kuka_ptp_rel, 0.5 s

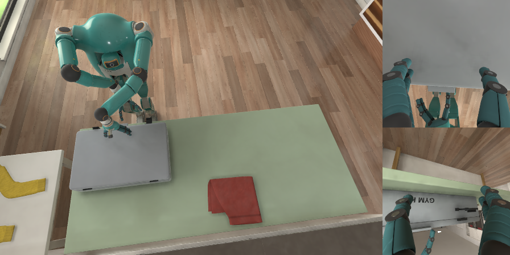R joints 111 10 -129 118 16 -68 54, 394 62 46, 67 35 -65, -46 89 -1, 126, tips 0 -75 145, 12 74 146, -12 74 147. L joints 96 19 -71 45 -96 87 -43, 594 15 160, 6 2 -100, 2 -100 -1, 126, tips 0 75 145, 12 -74 146, -12 -74 147. Torso joints 481. Base. Camera 1101 417 1269, -41 5 -91, 11 99 0

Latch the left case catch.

R: PTP_REL {A1 -0.02, A2 0.10, A3 -0.06, A4 0.18, A5 -0.16, A6 -0.13, A7 0.10}
L: PTP_REL {A1 0.06, A2 -0.10, A3 -0.03, A4 0.00, A5 -0.03, A6 0.04, A7 0.11}
SET_base({forward -1.2, left 82.9, turn_left 0.02})
